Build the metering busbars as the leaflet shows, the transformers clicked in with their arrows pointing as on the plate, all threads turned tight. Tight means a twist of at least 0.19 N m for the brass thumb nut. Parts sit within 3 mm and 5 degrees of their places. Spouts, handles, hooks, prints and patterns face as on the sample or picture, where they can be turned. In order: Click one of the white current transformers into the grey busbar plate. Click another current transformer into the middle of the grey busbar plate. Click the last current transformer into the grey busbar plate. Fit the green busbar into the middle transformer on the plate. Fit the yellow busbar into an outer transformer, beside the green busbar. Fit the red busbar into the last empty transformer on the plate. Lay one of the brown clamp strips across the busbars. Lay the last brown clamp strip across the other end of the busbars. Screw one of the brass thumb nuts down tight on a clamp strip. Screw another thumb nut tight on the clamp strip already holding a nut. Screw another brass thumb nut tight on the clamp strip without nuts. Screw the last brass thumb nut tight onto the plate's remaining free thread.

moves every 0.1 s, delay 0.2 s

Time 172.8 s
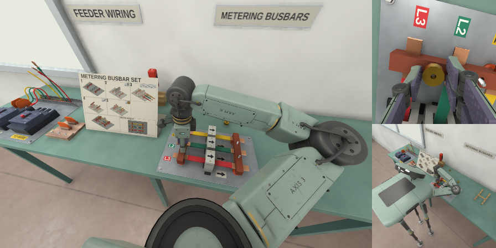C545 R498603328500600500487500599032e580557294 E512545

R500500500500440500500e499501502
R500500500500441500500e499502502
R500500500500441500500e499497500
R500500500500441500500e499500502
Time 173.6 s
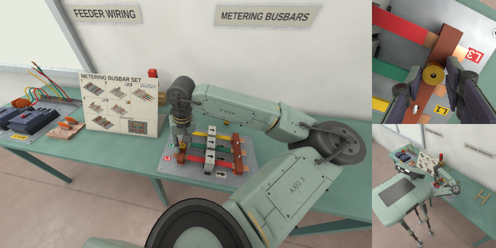C545 R497603328500600500405500468032e580556294 E512545

R500501501500472500500
hold
R500500500
hold
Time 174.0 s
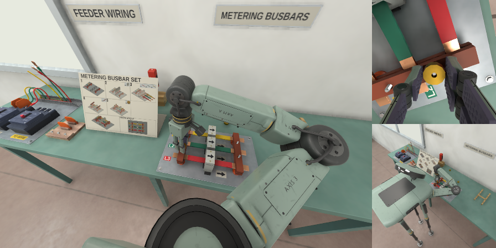C545 R497603328500600499447499415026e579563297 E512545

hold
hold
hold
R500500500500509500500
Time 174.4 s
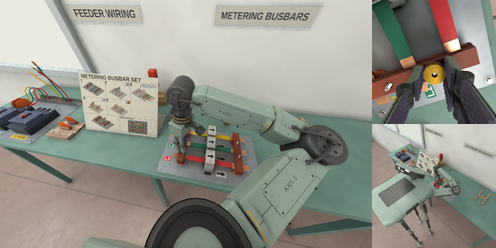C545 R497603328500600500447500415025e579563297 E512545

R500500500500531500500
R500500500500551500500e501475490
R500500499500558500500
R500500499500559500500
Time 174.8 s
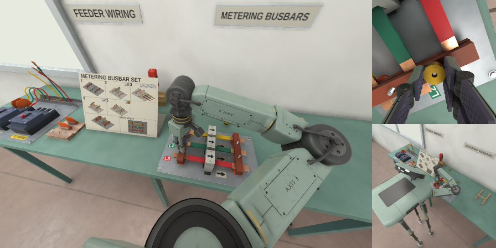C545 R497603329500600500431500428025e580560296 E512545

R499500499500559500500
R499500499500560500500e496469487
R499500499500560500500e497481493
R499500499500560500500e499494498
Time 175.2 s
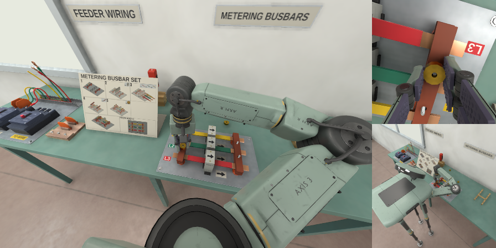C545 R498603329500600500400500506025e580549291 E512545

R498500499500560500500e499500501
R498500500500559500500e499501502
R498500500500559500500e499497501
R498500500500559500500e499500502
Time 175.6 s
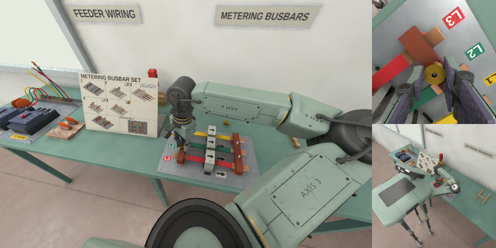C545 R498603328500600500452500588025e579544288 E512545

R498500500500560500500e500503503
R497500501500560500500e499500503
R498500501500559500500e499501503
R498500501500559501500e499497500
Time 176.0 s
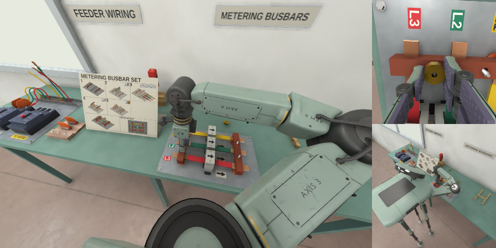C545 R498603328500600500527500596025e579544289 E512545

R498500502500559501500e499500501
R498500502500559500500e501504503
R498500502501561500500e500501502
R500500500500498500500e500500500
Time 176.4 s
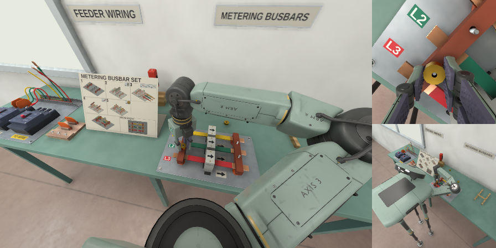C545 R498603328500600500595500531025e579544289 E512545

hold
hold
hold
R500500500500498500500
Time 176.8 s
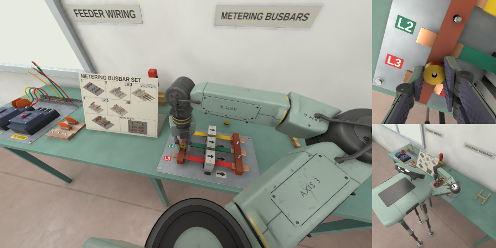C545 R498603328500600500598500520025e579544289 E512545

hold
R500498501500511500500
R499497502500527500500e501501501
R499497502500527500500e501505503
R500497502500515500500
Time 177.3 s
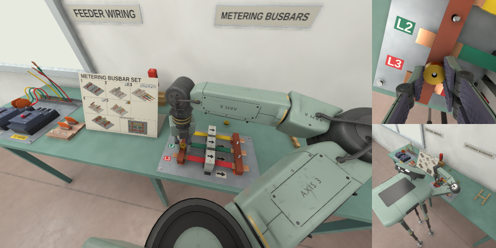C545 R498603328500600500600500504025e579544289 E512545

hold
hold
R500500500500500500500
hold
hold
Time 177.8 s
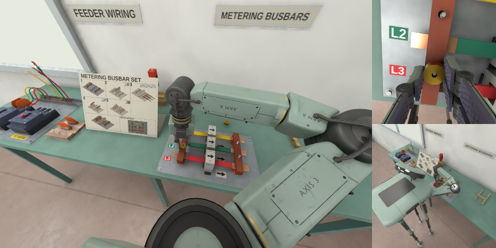C545 R498603328500600499600500493025e579545289 E512545

hold
R500500500500500500513
hold
hold
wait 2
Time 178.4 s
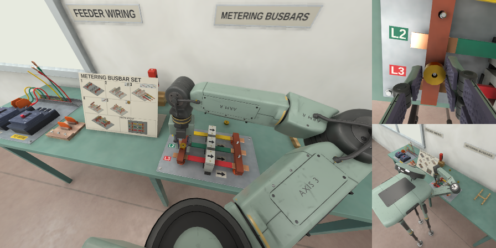C545 R497603328500600499600500493038e579545289 E512545

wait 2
R500499500
R500497500501502500500
R500497500
R500498499500501500500
hold
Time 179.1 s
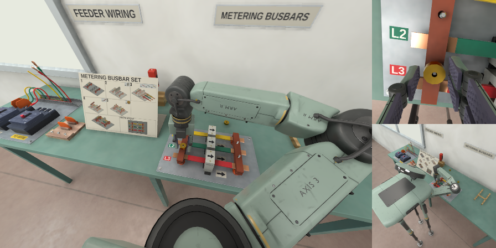C545 R498602328500600500600500492038e579544289 E512545

hold
R500492503
R501484507500498500508
R502480521500491500500
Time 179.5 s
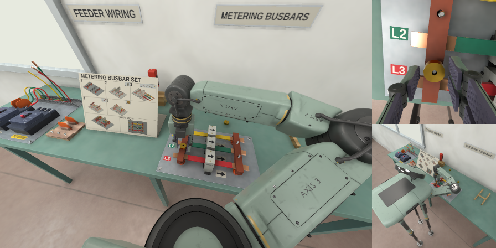C545 R498601328500600500600500491038e579543289 E512545

R503480537500484500500
R504488552500478500500
R505496562500473500500
R506500567500471500500
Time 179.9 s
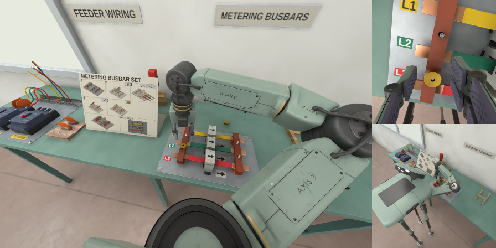C545 R498594336500600500600500504046e577543292 E512545

R507501568501471500500
R506501568501471500500
R506501567501471500500
R506501567501471500500
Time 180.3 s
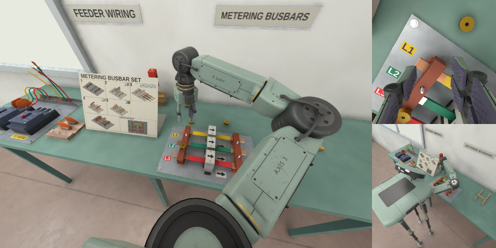C545 R501593368499600499588501548046e565550310 E512545

R506503567502471500500
R506508567502471500500
R505516563502472499500
R504527549502478499500
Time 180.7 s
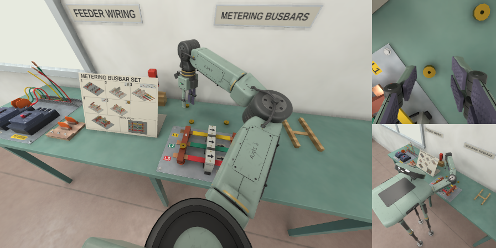C545 R504593396499600498559502580046e549554324 E512545

R503534532502486499500
R502530517502493500500
R500521506
R500510501
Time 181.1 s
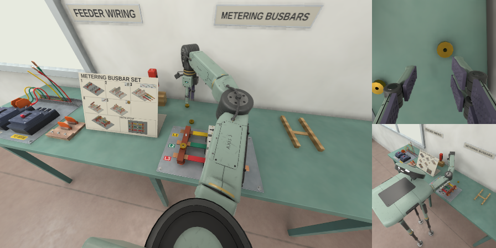C545 R506605414500600498535502594046e537560332 E512545

hold
hold
hold
hold
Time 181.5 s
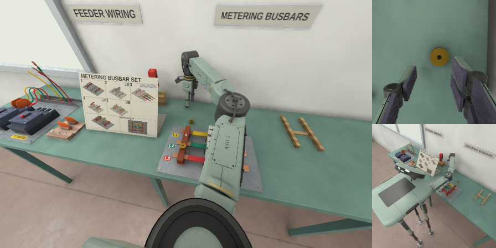C545 R506609415499600500534500594046e538561331 E512545

R500501500
R500502501
hold
R500500500
hold
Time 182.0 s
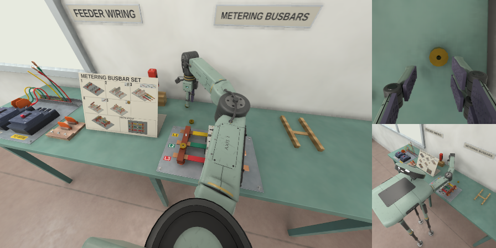C545 R506609415499600500534500594046e538561332 E512545

hold
R496502504500500499500
R493506507
R493513507
R496517505
R497515503
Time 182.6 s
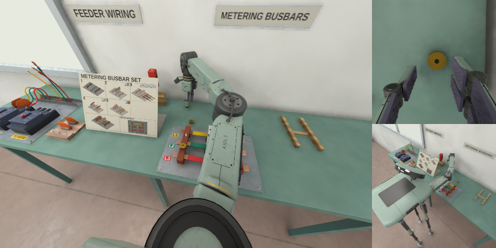C545 R504610417500600500534500594046e535562333 E512545

R498510501
hold
hold
hold
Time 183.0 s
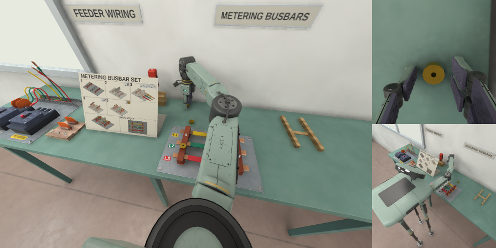C545 R503616418500600500534500594046e533565334 E512545

R500500500500500500474
hold
hold
hold
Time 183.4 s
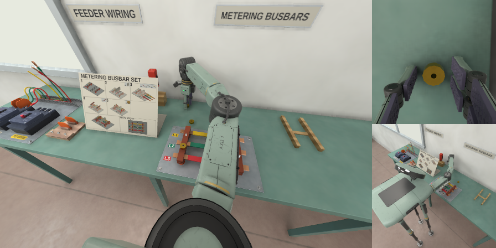C545 R503616418500600500534500594040e533565334 E512545

hold
hold
hold
R500500500500500500493
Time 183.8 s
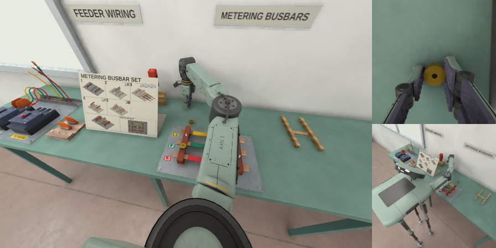C545 R503616418500600500534500594026e533565334 E512545

R500500500500500500504
hold
hold
hold
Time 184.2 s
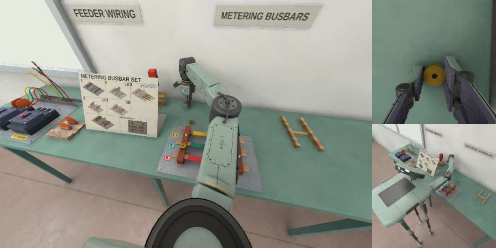C545 R503616418500600500534500594026e533565334 E512545

hold
R500493500500494500500
R500484499500486500500
R500470496500474500500
R500462491500463500500
R500460482500455500500
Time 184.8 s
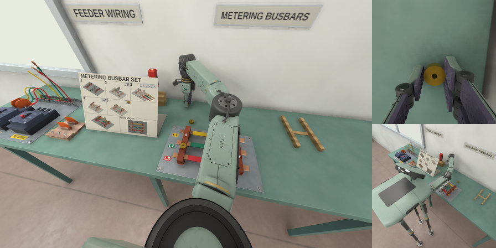C545 R503610417500600500513500599026e533561333 E512545

R500464473500450500500
R500472463499448500500
R499480456499449500500e535487479
R499488446499448500500e541489473
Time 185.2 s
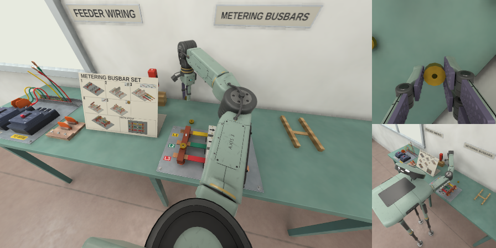C545 R503594407501600501445499584026e543554328 E512545

R499494440499449500500e541493471
R499497437498448500500e538491468
R499498437498449500500e533494470
R498498435498448500500
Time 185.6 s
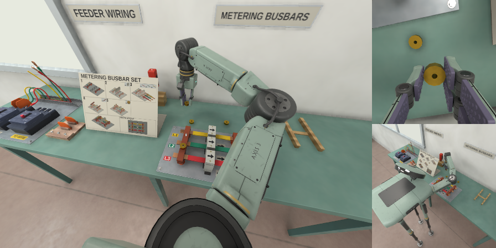C545 R502591385501600502405500531026e557551318 E512545

R498498438498450500500
R499498443499454500500e522500474
R499498451499460500500e518495476
R499498465498472500500e511499485
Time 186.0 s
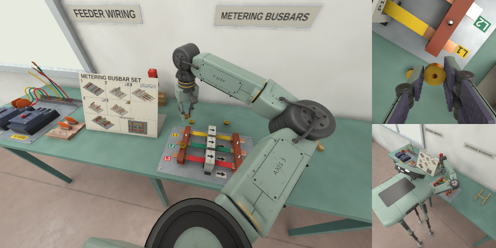C545 R501590359500600502410501457026e570551306 E512545

R499500479498482500500
R500501491
R500500497500498501500
hold
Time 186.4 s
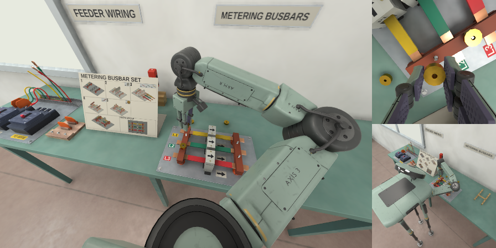C545 R501589345500600501432501427026e576551298 E512545

R500500500500500500500
R500501501
R500505500
R500511500
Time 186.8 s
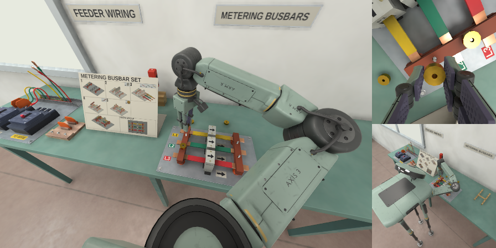C545 R501589345500600501432500427026e576551298 E512545

R500518500
R499521500
R500516500
R500511500
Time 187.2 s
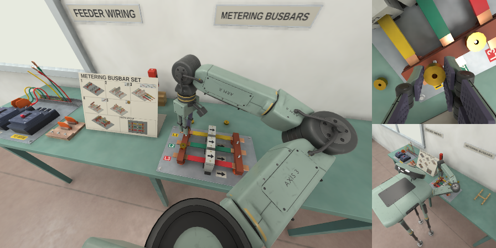C545 R501595345500600501432500427026e576553299 E512545

R500508500
R500507500
R500506500
R500505500
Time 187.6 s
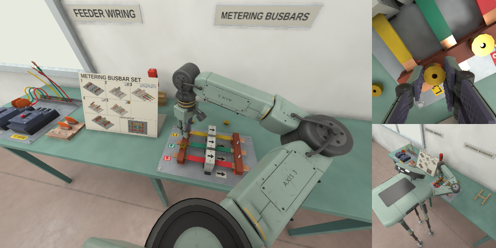C545 R501600345500600501432500427026e577557299 E512545

R500503500
hold
hold
R500501500500524500500
R500500500500549500500
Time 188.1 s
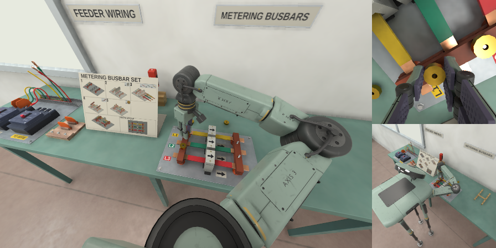C545 R501602345500600501432500427026e577557299 E512545

R500500500499558500500e498476492
R499500500500559500500
R499500500500559500500
R499500500500559500500
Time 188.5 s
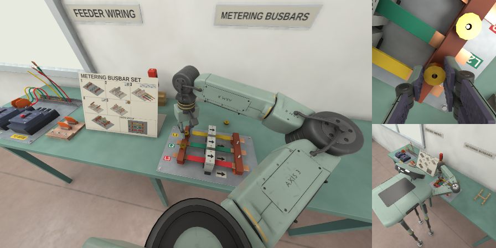C545 R501602345500600500401500486026e577548296 E512545

R499500500500561500500e498492498
R499500500500559500500e501505503
R499501501500559500500e501503502
R499501501500559500500e500501501
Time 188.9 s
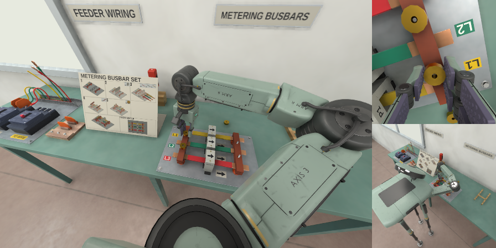C545 R501602345500600500427500568026e576544295 E512545

R499501501500560500500e499499500
R499501501500560500500e500501501
R499501501500558500500e500499501
R499501501500560500500e500501501
